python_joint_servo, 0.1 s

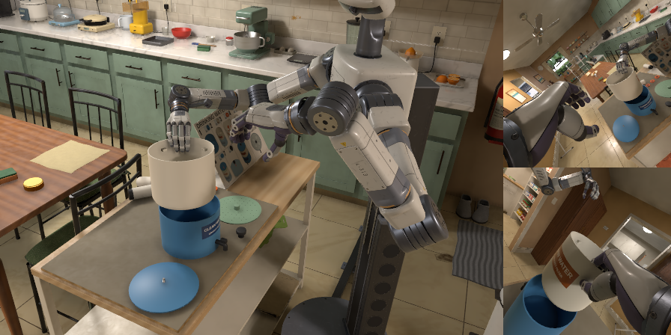R joints 53 25 -42 68 114 -76 -73, 592 -47 1123, -6 55 -83, -8 83 55, 0, tips 17 40 122, 21 55 123, 5 54 123, -12 56 122, -27 72 109. L joints -3 70 53 108 115 -88 -24, 396 428 1372, 30 -28 -91, -66 63 -41, 50, tips 15 -14 125, 21 -79 125, 4 -79 125, -13 -80 121, -27 -82 110. Torso joints 861. Base. Camera 457 1242 1776, -6 -87 -49, -100 5 3
right.servo_j([0.921, 0.431, -0.730, 1.181, 1.990, -1.335, -1.279])
right.gripper.move(0.000)
right.move_thumb(0.017, 0.040, 0.122)
right.move_index(0.021, 0.055, 0.123)
right.move_middle(0.005, 0.054, 0.123)
right.move_ring(-0.012, 0.056, 0.122)
right.move_little(-0.027, 0.072, 0.109)
left.servo_j([-0.056, 1.216, 0.924, 1.885, 2.009, -1.539, -0.422])
left.gripper.move(0.050)
left.move_thumb(0.015, -0.014, 0.125)
left.move_index(0.021, -0.079, 0.125)
left.move_middle(0.004, -0.079, 0.125)
left.move_ring(-0.013, -0.080, 0.121)
left.move_little(-0.027, -0.082, 0.110)
torso.move(0.861)
base.move(0.000, 0.000, 0.000)

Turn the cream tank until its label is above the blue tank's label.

right.servo_j([0.795, 0.573, -0.735, 1.548, 1.870, -0.979, -0.983])
right.move_thumb(0.019, 0.073, 0.103)
right.move_index(0.020, 0.042, 0.118)
right.move_middle(0.005, 0.047, 0.120)
right.move_ring(-0.011, 0.050, 0.119)
right.move_little(-0.027, 0.070, 0.109)
left.servo_j([-0.057, 1.213, 0.928, 1.888, 2.007, -1.543, -0.421])
left.move_ring(-0.013, -0.080, 0.122)
